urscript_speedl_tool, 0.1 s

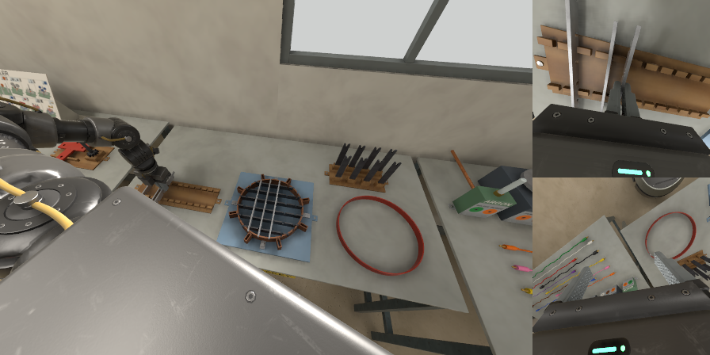R 596 231 6, 0 100 0, -87 0 50, 110. L -430 650 437, 0 100 0, 98 0 -19, 4. Base. Head 30 53. Camera 692, 0 80 60, 100 0 0

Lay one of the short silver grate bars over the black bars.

speedl(in_tool([0.000, 0.000, 0.000, 0.00, 0.00, 0.00]), a=5) # right
rq_move(0) # right
speedl(in_tool([0.002, 0.049, -0.122, 0.00, 0.00, 0.00]), a=5) # left
rq_move(255) # left
set_base([0.000, 0.000, 0.00])
set_head([0.00, 0.00])
